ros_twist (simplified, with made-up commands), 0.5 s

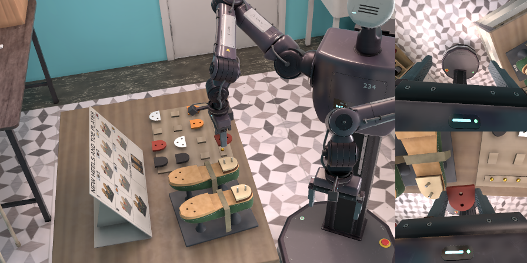R 270 -407 1012, 0 1 -100, -75 -66 0, 51. L 510 34 1109, 0 0 -100, 0 -100 0, 110. Base. Camera 1447 171 2241, -64 -36 -67, -43 90 -8

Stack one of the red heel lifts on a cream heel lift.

right_twist: {linear: {x: 0.047, y: 0.032, z: -0.003}, angular: {x: 0.00, y: 0.00, z: 0.00}}
right_gripper: {position: 0.040}
left_twist: {linear: {x: 0.000, y: 0.000, z: 0.000}, angular: {x: 0.00, y: 0.00, z: 0.00}}
left_gripper: {position: 0.110}
cmd_vel: {linear: {x: 0.000, y: 0.000}, angular: {z: 0.000}}
